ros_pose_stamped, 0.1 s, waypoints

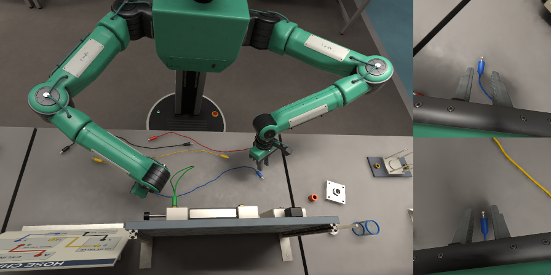R 591 -218 43, -17 -41 -90, -92 38 0, 28. L 531 276 85, 35 24 -90, 57 -82 1, 28. Base. Camera 828 -72 939, -44 13 -89, 3 99 13
right_pose: {position: {x: 0.5907, y: -0.2178, z: 0.0430}, orientation: {x: 0.540, y: -0.810, z: 0.124, w: 0.189}}
right_gripper: {position: 0.0276}
left_pose: {position: {x: 0.5312, y: 0.2761, z: 0.0852}, orientation: {x: -0.930, y: -0.294, z: -0.210, w: 0.063}}
left_gripper: {position: 0.0276}
base: {forward: 0.0000, left: 0.0000, turn_left: 0.000}

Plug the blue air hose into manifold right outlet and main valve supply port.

right_pose: {position: {x: 0.5909, y: -0.2162, z: 0.0428}, orientation: {x: 0.536, y: -0.813, z: 0.126, w: 0.186}}
left_pose: {position: {x: 0.5321, y: 0.2765, z: 0.0813}, orientation: {x: -0.931, y: -0.292, z: -0.210, w: 0.063}}
base: {forward: 0.0010, left: -0.0002, turn_left: 0.000}
